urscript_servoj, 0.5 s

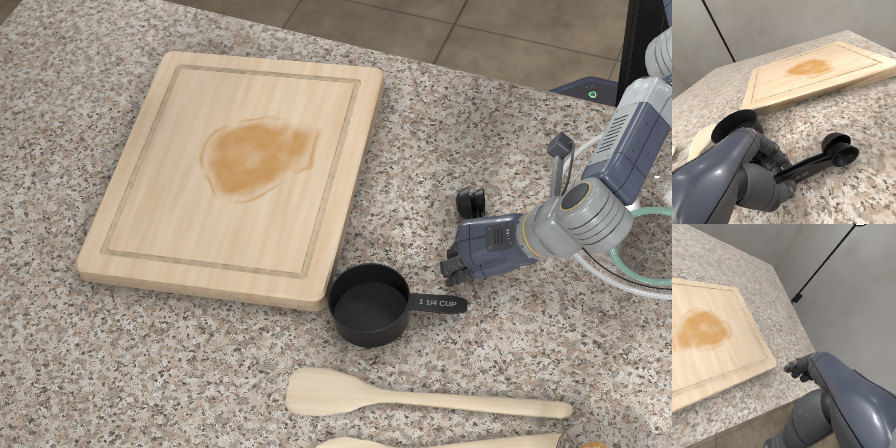R joints 6 100 -64 67 57 -97 53, 592 2 256, 0 0 -100, 100 0 0, 96, tips 15 -12 123, 21 106 124, 4 106 125, -13 107 122, -28 104 102. L joints 61 77 -59 24 101 -87 -57, 533 529 30, -9 -33 -94, -92 38 -5, 8, tips 16 -39 124, 21 -62 126, 4 -60 126, -13 -86 122, -29 -93 108. Torso joints 546. Camera 905 1315 1264, -14 -59 -80, -93 36 -11
servoj([0.1127, 1.7508, -1.1230, 1.1741, 0.9988, -1.6991, 0.9237]) # right
rq_move(0) # right
set_thumb([0.015, -0.012, 0.123]) # right
set_index([0.021, 0.106, 0.124]) # right
set_middle([0.004, 0.106, 0.125]) # right
set_ring([-0.013, 0.107, 0.122]) # right
set_little([-0.028, 0.104, 0.102]) # right
servoj([1.0566, 1.3475, -1.0332, 0.4209, 1.7578, -1.5126, -1.0020]) # left
rq_move(235) # left
set_thumb([0.016, -0.039, 0.124]) # left
set_index([0.021, -0.062, 0.126]) # left
set_middle([0.004, -0.060, 0.126]) # left
set_ring([-0.013, -0.086, 0.122]) # left
set_little([-0.029, -0.093, 0.108]) # left
set_torso([0.546])

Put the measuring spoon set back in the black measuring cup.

servoj([1.0666, 1.3687, -1.0864, 0.4317, 1.8134, -1.5096, -0.9898]) # left
rq_move(255) # left
set_thumb([0.015, -0.041, 0.123]) # left
set_index([0.021, -0.059, 0.126]) # left
set_middle([0.004, -0.059, 0.125]) # left
set_little([-0.028, -0.092, 0.109]) # left
